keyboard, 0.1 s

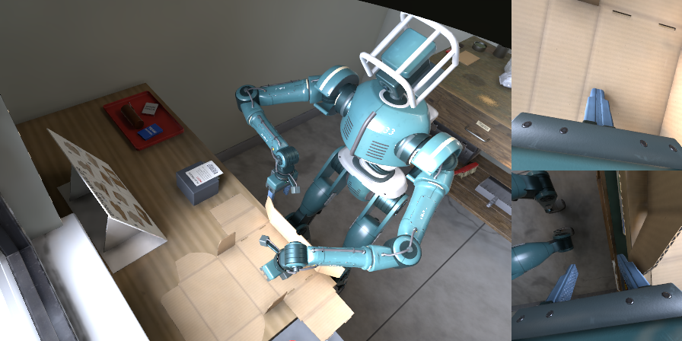R 200 1082 867, 1 100 0, -77 1 -63, 67. L 159 1090 571, -22 94 27, 78 0 63, 0. Base. Camera 1957, 8 74 67, 99 -11 0

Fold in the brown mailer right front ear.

R> a13 f1 s10
